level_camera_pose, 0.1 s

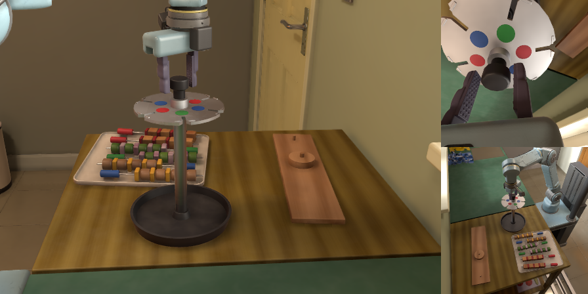R -49 237 783, 1 100 0, 74 0 67, 45. Base. Camera 510, 1 42 91, 100 -2 0
R488559446501600500574500567045 B500500500

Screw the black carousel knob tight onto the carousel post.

R486559447501600500537500593045
